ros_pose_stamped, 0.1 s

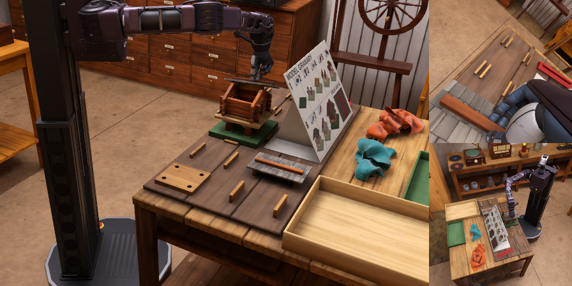R 551 9 190, -25 -31 -92, 51 77 -39, 9, tips 12 26 104, 20 47 105, 6 48 105, -9 36 47, -18 35 43. Base. Camera 324 -1482 778, 6 87 -49, 100 -5 3
pose: {position: {x: 0.5512, y: 0.0091, z: 0.1899}, orientation: {x: -0.285, y: -0.937, z: 0.187, w: 0.074}}
gripper: {position: 0.0085}
thumb: {thumb_x: 0.0119, thumb_y: 0.0260, thumb_z: 0.1042}
index: {index_x: 0.0204, index_y: 0.0465, index_z: 0.1053}
middle: {middle_x: 0.0057, middle_y: 0.0477, middle_z: 0.1053}
ring: {ring_x: -0.0088, ring_y: 0.0356, ring_z: 0.0473}
little: {little_x: -0.0182, little_y: 0.0354, little_z: 0.0430}
base: {forward: 0.0000, left: 0.0000, turn_left: 0.000}

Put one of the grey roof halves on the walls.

pose: {position: {x: 0.5532, y: 0.0067, z: 0.1826}, orientation: {x: -0.289, y: -0.935, z: 0.183, w: 0.096}}
gripper: {position: 0.0000}
thumb: {thumb_x: 0.0144, thumb_y: 0.0379, thumb_z: 0.1008}
index: {index_x: 0.0186, index_y: 0.0401, index_z: 0.1026}
middle: {middle_x: 0.0052, middle_y: 0.0427, middle_z: 0.1032}
ring: {ring_x: -0.0090, ring_y: 0.0358, ring_z: 0.0470}
little: {little_x: -0.0179, little_y: 0.0355, little_z: 0.0430}
base: {forward: 0.0000, left: -0.0001, turn_left: 0.000}
